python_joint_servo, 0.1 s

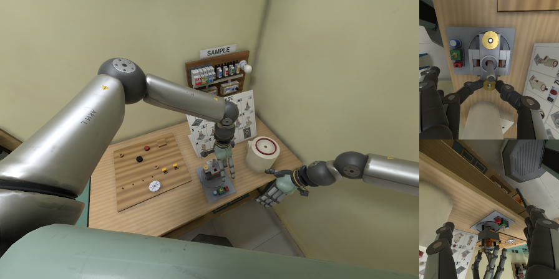R joints 92 69 -125 125 -36 -4 -29, 400 -207 948, 11 46 -88, -97 25 1, 126, tips 0 -76 145, 23 74 147, 0 74 147, -23 74 146. L joints 97 6 -118 91 -63 5 22, 495 -3 958, 1 1 -100, 90 44 1, 18, tips 0 19 144, 23 -90 138, 0 -16 146, -23 -91 139. Torso joints 853. Base. Head 7 51. Camera 131 7 1574, 62 7 -78, 11 -99 0
right.servo_j([1.613, 1.210, -2.179, 2.186, -0.634, -0.076, -0.508])
right.gripper.move(0.126)
right.move_thumb(0.000, -0.076, 0.145)
right.move_index(0.023, 0.074, 0.147)
right.move_middle(0.000, 0.074, 0.147)
right.move_ring(-0.023, 0.074, 0.146)
left.servo_j([1.685, 0.097, -2.052, 1.593, -1.102, 0.094, 0.377])
left.gripper.move(0.018)
left.move_thumb(0.000, 0.019, 0.144)
left.move_index(0.023, -0.090, 0.138)
left.move_middle(0.000, -0.016, 0.146)
left.move_ring(-0.023, -0.091, 0.139)
torso.move(0.853)
base.move(0.000, 0.000, 0.000)
head.move(0.115, 0.890)

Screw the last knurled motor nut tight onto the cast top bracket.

right.servo_j([1.613, 1.211, -2.180, 2.186, -0.634, -0.076, -0.508])
right.move_middle(0.000, 0.074, 0.146)
left.servo_j([1.729, 0.073, -2.113, 1.605, -1.037, 0.131, -0.044])
left.gripper.move(0.003)
left.move_thumb(0.000, 0.008, 0.141)
left.move_index(0.023, -0.083, 0.142)
left.move_middle(0.000, 0.000, 0.139)
left.move_ring(-0.023, -0.088, 0.141)
